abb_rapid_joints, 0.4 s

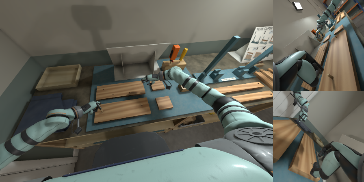R joints 33 49 -36 89 123 -54 -50, 490 -152 83, 14 41 -90, 28 85 44, 11, tips 14 22 91, 15 56 92, 6 36 62. L joints 9 63 -36 130 53 -36 16, 354 160 79, 21 -25 -94, -60 73 -33, 0, tips 18 -37 68, 15 -39 104, 5 -37 62. Torso joints 300. Base. Head -10 52. Camera 101 -13 596, 55 -11 -83, -17 -98 1
T_ROB_R: MoveAbsJ [32.6,48.6,-35.7,89.0,123.5,-53.6,-50.4], vmax, fine, tool0;
T_ROB_R: g_MoveTo 11.4;
T_ROB_R: Set_thumb [14.1,22.3,90.5];
T_ROB_R: Set_index [14.6,56.3,91.5];
T_ROB_R: Set_middle [5.6,36.1,61.9];
T_ROB_L: MoveAbsJ [8.8,63.1,-35.6,130.5,53.3,-35.9,16.5], vmax, fine, tool0;
T_ROB_L: g_MoveTo 0.0;
T_ROB_L: Set_thumb [17.6,-37.0,67.6];
T_ROB_L: Set_index [14.6,-39.4,104.4];
T_ROB_L: Set_middle [5.1,-36.7,62.3];
Set_torso [299.5];
Set_base [0.0,0.0,0.0];
Set_head [-10.1,52.0];

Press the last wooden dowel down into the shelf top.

T_ROB_R: MoveAbsJ [32.7,48.5,-35.8,89.0,123.2,-53.5,-50.3], vmax, fine, tool0;
T_ROB_R: Set_thumb [14.2,22.2,90.7];
T_ROB_R: Set_middle [5.6,36.2,62.0];
T_ROB_L: MoveAbsJ [8.8,63.3,-35.6,130.4,53.4,-35.5,16.2], vmax, fine, tool0;
T_ROB_L: Set_thumb [18.1,-37.5,67.8];
T_ROB_L: Set_index [14.3,-39.8,104.8];
T_ROB_L: Set_middle [5.1,-36.6,62.5];
Set_base [0.0,0.2,0.0];
Set_head [-9.9,52.0];
